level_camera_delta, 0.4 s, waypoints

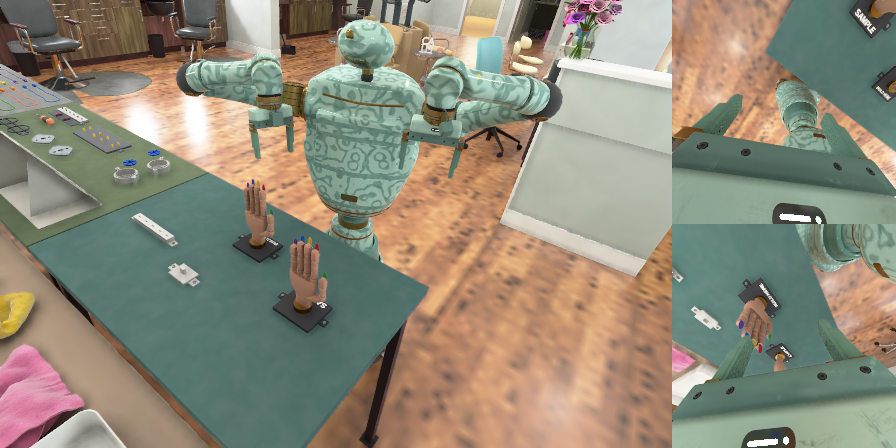R -141 461 985, 9 99 -13, 84 -1 55, 90. L 252 406 829, 1 100 0, -97 1 25, 110. Base. Camera 749, 4 58 81, 100 -7 0

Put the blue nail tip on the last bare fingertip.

done
